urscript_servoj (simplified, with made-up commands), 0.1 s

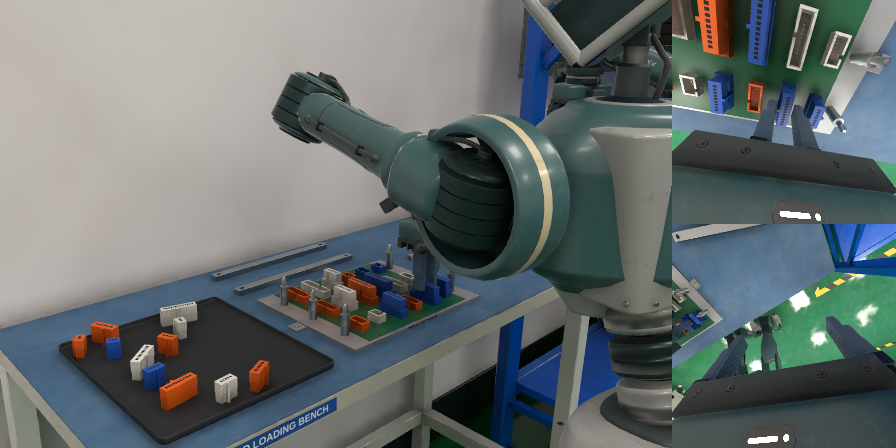R joints 120 74 -92 111 -72 112 -132, 363 -357 272, -1 0 -100, -12 -99 0, 110. L joints 105 9 -116 101 -79 65 95, 392 -10 47, 0 0 -100, 17 -99 0, 23. Torso joints 335. Base. Camera -439 720 483, 81 -52 -29, -54 -84 1
right: servoj([2.0996, 1.2884, -1.6073, 1.9357, -1.2480, 1.9581, -2.3087])
right: rq_move(0)
left: servoj([1.8289, 0.1604, -2.0252, 1.7593, -1.3801, 1.1259, 1.6663])
left: rq_move(202)
set_torso([0.335])
set_base([0.000, 0.000, 0.0000])

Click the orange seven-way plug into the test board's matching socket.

right: servoj([2.0993, 1.2892, -1.6072, 1.9361, -1.2480, 1.9580, -2.3089])
left: servoj([1.8420, 0.1652, -2.0130, 1.7625, -1.3652, 1.1400, 1.6615])
